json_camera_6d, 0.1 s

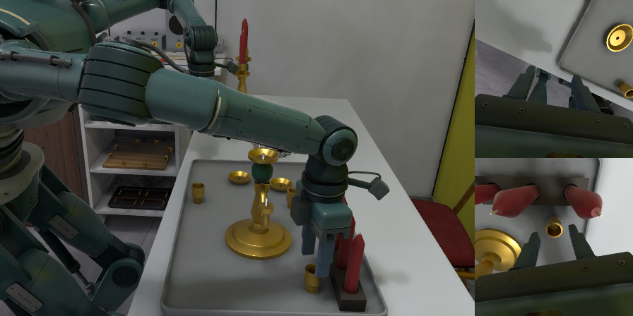R 127 164 735, -3 91 42, 24 42 -88, 48. L -93 -98 1170, -3 91 41, 21 41 -89, 60. Base. Camera 519, 4 -91 -41
{"right": {"position": [0.127, 0.164, 0.735], "rotation": [0.970, -0.076, 0.230, 0.240, 0.415, -0.877], "gripper": 0.048}, "left": {"position": [-0.093, -0.098, 1.170], "rotation": [0.976, -0.059, 0.208, 0.214, 0.412, -0.886], "gripper": 0.060}, "base": [0.000, 0.000, 0.000]}

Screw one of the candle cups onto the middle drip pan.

{"right": {"position": [0.127, 0.185, 0.744], "rotation": [0.970, -0.075, 0.232, 0.242, 0.415, -0.877], "gripper": 0.048}, "left": {"position": [-0.093, -0.098, 1.170], "rotation": [0.976, -0.058, 0.208, 0.213, 0.412, -0.886], "gripper": 0.060}, "base": [0.000, 0.000, 0.000]}
